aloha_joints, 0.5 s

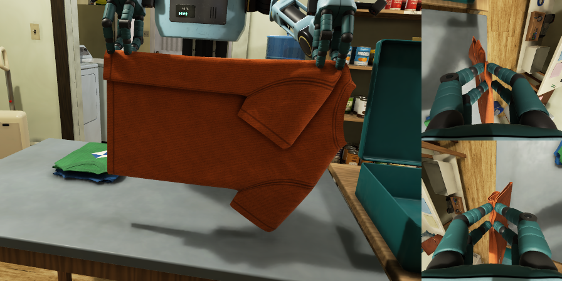R joints 98 20 -97 77 79 -75 -120, 614 -61 388, 38 0 -93, -93 0 -38, 1, tips 18 -5 131, 19 12 131, -19 9 131, -19 -8 132. L joints 50 34 -17 83 -142 102 10, 616 347 390, 38 0 -92, 92 0 38, 0, tips 18 -1 130, 19 -18 130, -19 -10 131, -19 6 132. Torso joints 883. Base. Camera 1241 210 413, -95 -12 -30, -14 99 6
[0.874, 0.586, -0.291, 1.449, -2.482, 1.781, 0.172, 0.00, 0.018, -0.001, 0.130, 0.019, -0.018, 0.130, -0.019, -0.010, 0.131, -0.019, 0.006, 0.132, 1.712, 0.342, -1.701, 1.344, 1.385, -1.308, -2.095, 0.01, 0.018, -0.005, 0.131, 0.019, 0.012, 0.131, -0.019, 0.009, 0.131, -0.019, -0.008, 0.132, 0.883, 0.000, 0.000, 0.000]

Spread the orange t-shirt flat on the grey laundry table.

[0.561, 0.790, -0.274, 1.756, -2.328, 1.666, 0.319, 0.00, 0.018, -0.028, 0.109, 0.019, 0.023, 0.103, -0.019, 0.033, 0.097, -0.019, -0.035, 0.096, 1.662, 0.445, -1.775, 1.648, 1.258, -1.273, -1.855, 0.00, 0.018, 0.024, 0.110, 0.019, -0.031, 0.097, -0.019, -0.033, 0.096, -0.019, 0.034, 0.096, 0.883, 0.000, 0.000, 0.000]
